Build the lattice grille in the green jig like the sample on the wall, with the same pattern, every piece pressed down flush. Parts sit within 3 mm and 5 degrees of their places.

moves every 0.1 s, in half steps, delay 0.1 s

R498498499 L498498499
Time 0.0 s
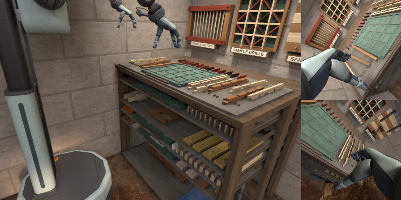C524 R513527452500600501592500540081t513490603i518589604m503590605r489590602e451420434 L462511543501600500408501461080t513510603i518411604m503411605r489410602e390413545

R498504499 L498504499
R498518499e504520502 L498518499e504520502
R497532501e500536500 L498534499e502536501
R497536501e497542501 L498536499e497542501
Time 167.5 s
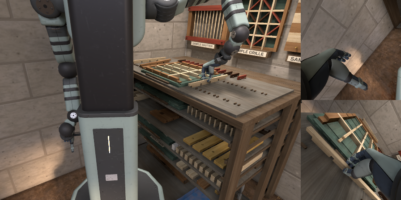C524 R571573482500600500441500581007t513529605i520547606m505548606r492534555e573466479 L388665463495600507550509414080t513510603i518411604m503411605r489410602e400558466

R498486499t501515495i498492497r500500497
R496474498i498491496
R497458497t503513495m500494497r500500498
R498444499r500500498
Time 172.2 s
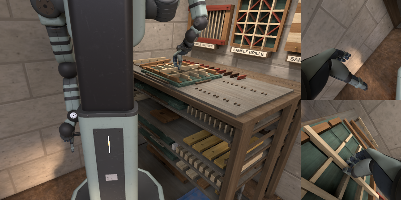C524 R537566520508599494449509586005t514530605i521547606m505548604r492536547e542452507 L388665463495600507550509414080t513510603i518411604m503411605r489410602e400558466

R498502499
R498502499503500503500
R498502499508500506500
R499504497513500510500
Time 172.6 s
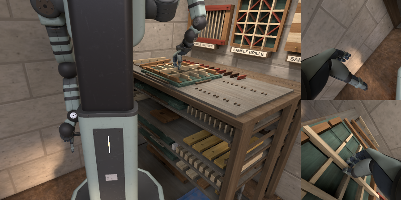C524 R537567520507600495449508586005t514529605i521546605m505548604r492536547e540452508 L388665463495600507550509414080t513510603i518411604m503411605r489410602e400558466

R500504496513500510500t504515495m500496499
R502506494512500507500
R502506496507500505500
R499506497
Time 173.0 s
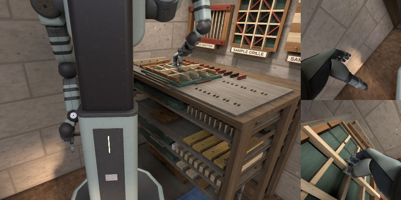C524 R537567520501600504449497586005t514529605i521546605m505548605r492536547e549455504 L388665463495600507550509414080t513510603i518411604m503411605r489410602e400558466

hold
hold
hold
R498500499494498498500
R497496501489498495500
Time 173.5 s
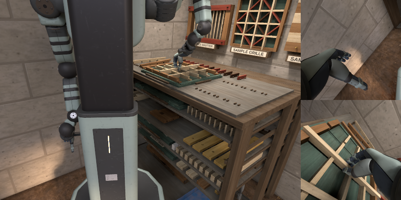C524 R537568520501600504449497586005t514529605i521546605m505548605r492536547e550456504 L388665463495600507550509414080t513510603i518411604m503411605r489410602e400558466

R497498501490500494500
R497502501492500494500t502515495
R496502500496500498500
R495502502504500502500
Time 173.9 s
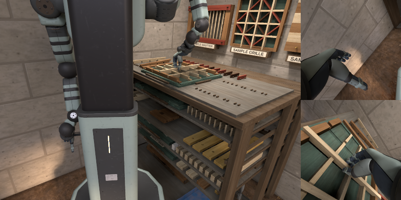C524 R537568520505600496449506586005t514529605i521546605m505548605r492536547e544453507 L388665463495600507550509414080t513510603i518411604m503411605r489410602e400558466

R497504501508500506500
R499502497513500510500
R502502496513500510500
R502502496510500506500
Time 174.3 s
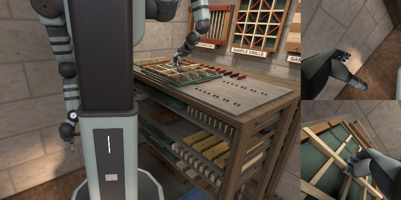C524 R537568520501600501449500586005t514529605i521546605m505547605r492536547e549456505 L388665463495600507550509414080t513510603i518411604m503411605r489410602e400558466

R499504497
hold
R498504499
hold
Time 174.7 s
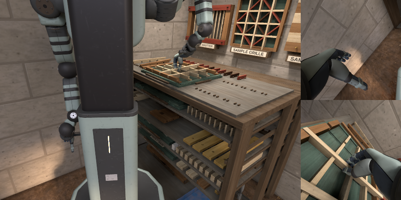C524 R537569520498600506449494586005t514529605i521546605m505548605r492536547e553458503 L388665463495600507550509414080t513510603i518411604m503411605r489410602e400558466

hold
R501502498498502506500t502520492i497492497m500494497
R501500498498504510500t504531484i496486494m499489494r500500501
R500500500504504512500t506539475i495480490m499484490
R499502502508502507500t506539475m499483490
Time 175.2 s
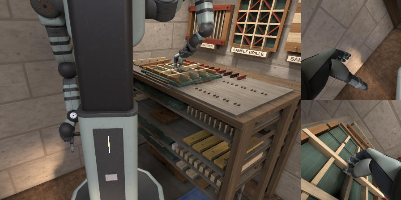C524 R537569520495600504450493586005t513530605i520546606m505548605r492536547e554458502 L388665463495600507550509414080t513510603i518411604m503411605r489410602e400558466

R496502505497500497500
R495502507483500489500r500500499
R496504505
R499506502502502501500
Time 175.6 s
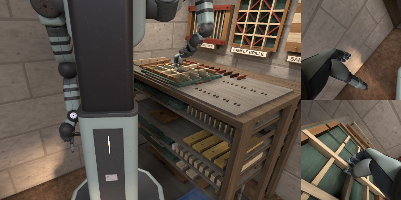C524 R537569520495600501450497587004t513531604i520546605m504548604r492536547e551457504 L388665463495600507550509414080t513510603i518411604m503411605r489410602e400558466

R503508499510500506500
R503508497512500507500
R501510498
R500512500499500497500
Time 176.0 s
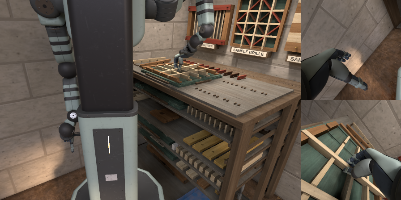C524 R537569520492600506451491587004t513530604i520546605m504547604r492536547e555460502 L388665463495600507550509414080t513510603i518411604m503411605r489410602e400558466

hold
hold
hold
hold
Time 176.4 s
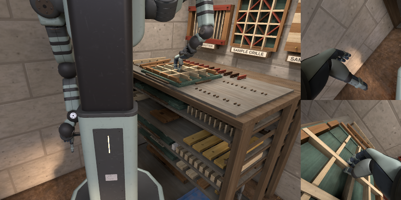C524 R537570520493600505451493587004t512530604i519546605m504547604r492536547e555460502 L388665463495600507550508414080t513510603i518411604m503411605r489410602e400558466

R500498500
R499494502t505531484i497485493m500487493
Rt501511496i499495498m500495498
R499496502500500500500t500499500i500501500m501500500
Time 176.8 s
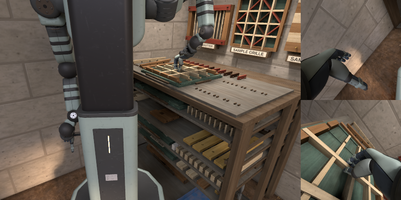C524 R537570520493600504451493587004t512530604i519546605m503548605r492536547e555460502 L388665463495600507550509414080t513510603i518411604m503411605r489410602e400558466

R500496500m502501500
Ri500501500
Rt500501500i500501500m500501500
Rt500499500i500503500m500503500
Rt500495499i500507500m500507500r500499502
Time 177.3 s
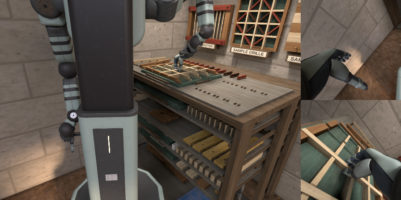C524 R538570520493600504451493587009t512527605i520548606m504549605r492536547e554460502 L388665463495600507550509414080t513510603i518411604m503411605r489410602e400558466

Rt500494499i500507500m501507500r500498505
Rt500496499r500498505
Rt500499500m501501500r500499505
Rr500500504
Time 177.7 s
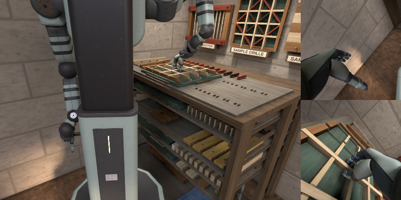C524 R537570520493600504451493587021t512522604i520555606m505556605r492534551e554460502 L388665463495600507550509414080t513510603i518411604m503411605r489410602e400558466

R499496497
R499488497t500501500r500500502
R498480499
R503474508499502497500
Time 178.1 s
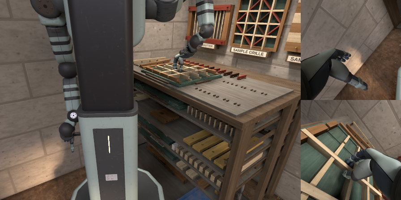C524 R538569520493600504451493587021t512522604i520555606m505556605r492534555e554459502 L388665463495600507550509414080t513510603i518411604m503411605r489410602e400558466

R510470517497502497500
R520480530496500494500
R526492541497500492500
R522500535497500492500
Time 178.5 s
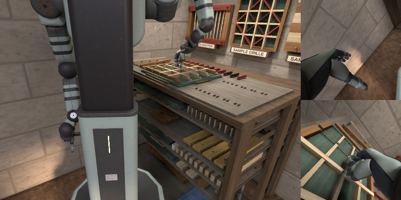C524 R540564524496600503451496587020t512523604i520555606m505556605r492533555e549453503 L388665463495600507550509414080t513510603i518411604m503411605r489410602e400558466

R516502524498500495500
R508506512
R501508503
R499512497
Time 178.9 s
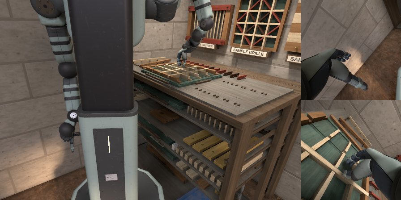C524 R544565531500600501451499587020t512523604i520555606m505556605r492533555e546453505 L388665463495600507550509414080t513510603i518411604m503411605r489410602e400558466

R496516498
R498518499
R498522499
R501524498t501501501
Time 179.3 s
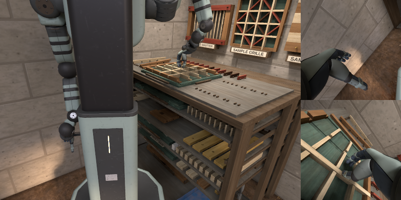C524 R544566531500600501451499587021t512522604i520555606m505556605r492533555e547455506 L388665463495600507550509414080t513510603i518411604m503411605r489410602e400558466

hold
Rt503502501
hold
R501522498t503502501
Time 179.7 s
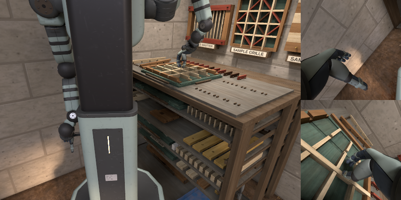C524 R544566531500600500451500587021t511522604i520555606m505556605r492533555e546455506 L388665463496600507550509414080t513510603i518411604m503411605r489410602e400558466

R501514498t503502501
R501502498i500501500
R499482502
R493462508502500501500t503501500
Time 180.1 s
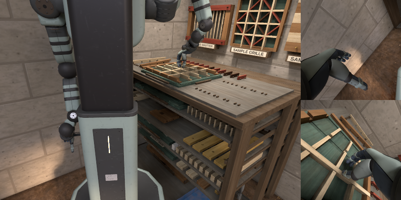C524 R544566531500600500451500587020t513523605i520556606m505556605r492533555e546454506 L388665463495600507550508414080t513510603i518411604m503411605r489410602e400558466

R474456526t500499500
R454466548502498501500t499499500
R444480568500496500500
R440492577
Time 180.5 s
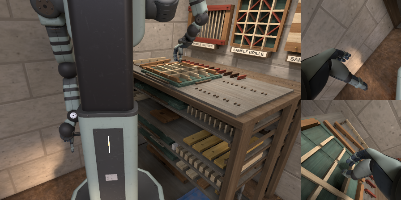C524 R538558539500600501450499587020t514523605i520556606m505556605r492533555e539448506 L388665463495600507550509414080t513510603i518411604m503411605r489410602e400558466

R440498579501498498500
R438498578e443512528
R438498578502498501500e446516527
R438498578500496500500
